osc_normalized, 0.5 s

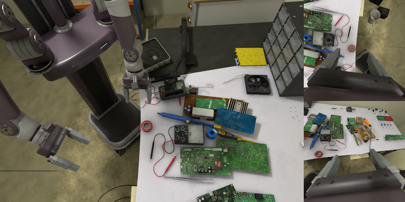R 503 -292 1111, 69 35 -63, 64 -71 30, 94. L 448 9 1035, 22 -26 -94, -76 -65 0, 84. Camera 856 -207 1777, -42 29 -86, 69 72 -9

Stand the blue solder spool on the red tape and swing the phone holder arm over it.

[0.002, 0.000, -0.157, 0.000, 0.000, 0.000, -1.00, -0.001, 0.001, -0.164, 0.000, 0.000, 0.000, -0.79]
